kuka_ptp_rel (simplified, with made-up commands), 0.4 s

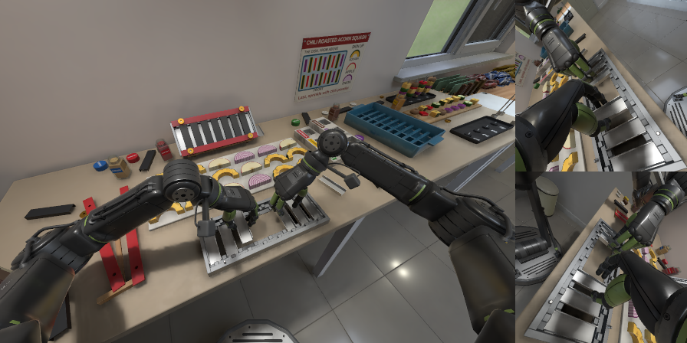R joints 65 37 -63 97 102 -82 -59, 426 -89 56, 3 1 -100, -39 92 0, 33, tips 15 23 124, 24 71 125, 6 71 125, -10 42 56, -22 42 51. L joints 50 36 -53 125 64 -79 7, 373 42 59, -1 1 -100, -40 92 1, 27, tips 15 -25 124, 24 -66 126, 6 -67 125, -10 -43 56, -22 -42 51. Torso joints 421. Base. Head 0 44. Camera 106 0 513, 72 0 -70, 0 -100 0

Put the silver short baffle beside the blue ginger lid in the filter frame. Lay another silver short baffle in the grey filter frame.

R: PTP_REL {A1 -2.62, A2 15.04, A3 3.53, A4 7.91, A5 -0.09, A6 6.70, A7 9.65}
R: GRIP(41.8)
R: SET_thumb({thumb_x 0.0, thumb_y -2.9, thumb_z 0.0})
R: SET_index({index_x 0.0, index_y 3.2, index_z 0.0})
R: SET_middle({middle_x 0.0, middle_y 2.8, middle_z 0.0})
R: SET_ring({ring_x 0.1, ring_y -1.0, ring_z 4.5})
R: SET_little({little_x 0.7, little_y -3.5, little_z 6.5})
L: PTP_REL {A1 -1.25, A2 0.04, A3 -0.75, A4 -0.64, A5 -1.29, A6 1.26, A7 -0.77}
L: GRIP(12.3)
